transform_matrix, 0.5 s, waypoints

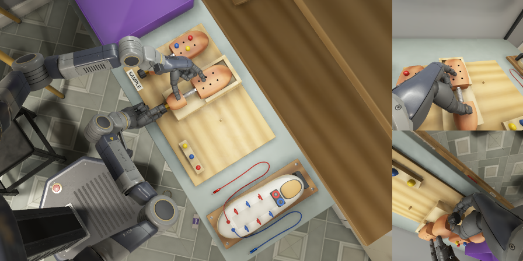R 492 94 64, 99 -5 -15, -15 7 -99, 23, tips 15 28 124, 24 67 125, 6 66 125, -10 40 63, -21 40 57. L 610 94 100, -3 -66 -75, -100 -4 8, 61, tips 19 5 124, 15 -97 125, 6 -44 74, -10 -40 66, -21 -39 60. Base. Camera 421 -196 1329, 10 13 -99, 83 -56 1
right matrix: -0.061 -0.149 0.987 0.492 -0.996 0.074 -0.051 0.094 -0.065 -0.986 -0.153 0.064; gripper: 0.023; thumb: 0.015 0.028 0.124; index: 0.024 0.067 0.125; middle: 0.006 0.066 0.125; ring: -0.010 0.040 0.063; little: -0.021 0.040 0.057
left matrix: 0.085 -0.996 -0.032 0.610 -0.746 -0.042 -0.665 0.094 0.661 0.080 -0.746 0.100; gripper: 0.061; thumb: 0.019 0.005 0.124; index: 0.015 -0.097 0.125; middle: 0.006 -0.044 0.074; ring: -0.010 -0.040 0.066; little: -0.021 -0.039 0.060
base: 0.000 0.000 0.000

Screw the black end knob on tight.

right matrix: -0.113 -0.118 0.987 0.493 -0.889 0.456 -0.047 0.094 -0.445 -0.882 -0.156 0.062; gripper: 0.007; thumb: 0.018 0.052 0.116; index: 0.022 0.052 0.121; middle: 0.006 0.053 0.121; ring: -0.010 0.040 0.059; little: -0.021 0.040 0.054
left matrix: 0.062 -0.998 -0.020 0.610 -0.764 -0.034 -0.645 0.095 0.643 0.055 -0.764 0.083; gripper: 0.046; thumb: -0.007 -0.013 0.122; index: 0.014 -0.097 0.125
